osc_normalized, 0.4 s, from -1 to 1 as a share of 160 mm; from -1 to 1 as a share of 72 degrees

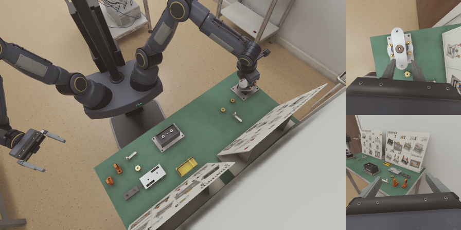R 406 -313 213, 68 71 -20, 73 -67 11, 110. L 388 588 127, -3 31 -95, 100 -1 -4, 38. Base. Camera 777 53 890, -43 15 -89, 41 91 -4

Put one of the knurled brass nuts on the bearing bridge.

[0.000, 0.000, 0.000, 0.000, 0.000, 0.000, -1.00, 0.069, -0.188, -0.043, -0.069, 0.027, -0.200, 0.31, 0.000, 0.000, 0.000]
